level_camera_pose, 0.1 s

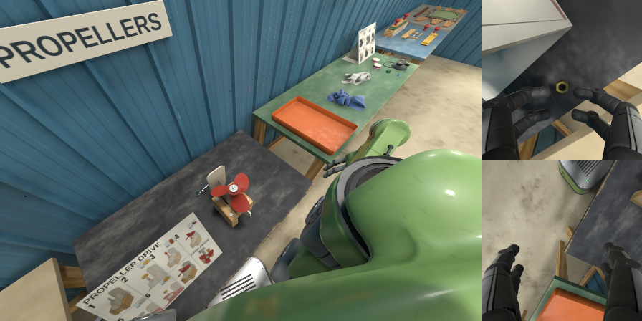R 429 593 350, 0 100 0, -95 0 32, 126, tips 18 -74 147, 18 74 147, -18 74 147, -18 -74 147. L -504 910 -159, 0 100 0, 3 0 -100, 30, tips 18 23 130, 18 -23 131, -18 -23 131, -18 23 131. Base. Camera 931, 0 81 59, 100 0 0
R607648338500600500405500532126t500500500i500500500m500500500r500500500 L374727210500600500503500400030t500500500i500500500m500500500r500500500 B500500500

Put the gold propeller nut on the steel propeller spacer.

L374733210500600500504500400030m500499500
